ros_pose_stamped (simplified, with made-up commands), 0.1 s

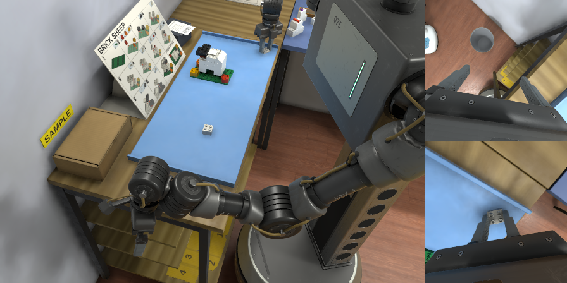R 53 -684 23, 0 0 -100, -96 -27 0, 31. L 642 162 112, 25 1 -97, 1 -100 0, 110. Base. Camera 562 614 927, -14 -65 -75, -98 18 3
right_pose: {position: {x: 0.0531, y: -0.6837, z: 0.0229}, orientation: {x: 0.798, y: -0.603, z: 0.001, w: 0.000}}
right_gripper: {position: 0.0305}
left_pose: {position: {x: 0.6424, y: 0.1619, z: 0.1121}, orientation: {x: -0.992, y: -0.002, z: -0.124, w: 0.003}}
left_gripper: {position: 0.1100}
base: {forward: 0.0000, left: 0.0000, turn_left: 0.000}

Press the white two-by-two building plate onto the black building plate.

right_pose: {position: {x: 0.0544, y: -0.6825, z: 0.0343}, orientation: {x: 0.796, y: -0.605, z: 0.001, w: 0.000}}
right_gripper: {position: 0.0000}
left_pose: {position: {x: 0.6424, y: 0.1621, z: 0.1120}, orientation: {x: -0.992, y: -0.002, z: -0.124, w: 0.003}}
